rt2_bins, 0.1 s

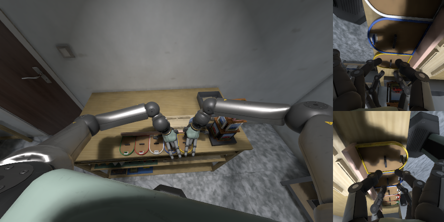R 464 -45 70, -12 22 -97, -97 -25 6, 28, tips 0 -24 145, 23 101 131, 0 22 146, -23 99 132. L 442 21 71, 8 -36 -93, 97 23 -1, 30, tips 0 25 145, 23 -102 129, 0 -23 147, -23 -102 129. Base. Head 11 50. Camera 131 16 742, 63 12 -77, 19 -98 0

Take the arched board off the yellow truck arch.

0 129 128 121 128 127 127 201 128 130 128 128 128 128 128 127 128 128 127 129 127 127 122 128 128 128 195 128 128 128 128 128 128 128 128 128 128 128 128 128 128 128 128 128
